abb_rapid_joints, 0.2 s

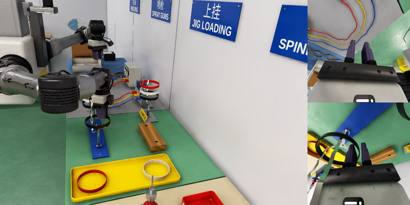R joints 102 52 -106 132 92 -81 -82, 385 -201 147, 0 0 -100, 34 94 0, 16. L joints 98 63 -71 135 112 -105 25, 340 260 289, 0 -1 -100, -77 -64 0, 20. Torso joints 318. Camera 447 -1135 623, 16 90 -41, 99 -15 6
T_ROB_R: MoveAbsJ [102.3,51.8,-105.6,131.5,92.0,-80.6,-81.6], vmax, fine, tool0;
T_ROB_R: g_MoveTo 15.7;
T_ROB_L: MoveAbsJ [98.2,62.9,-71.1,134.7,111.7,-105.1,25.2], vmax, fine, tool0;
T_ROB_L: g_MoveTo 20.3;
Set_torso [317.7];

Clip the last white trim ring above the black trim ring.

T_ROB_R: MoveAbsJ [106.9,52.2,-102.3,131.1,98.6,-84.1,-82.7], vmax, fine, tool0;
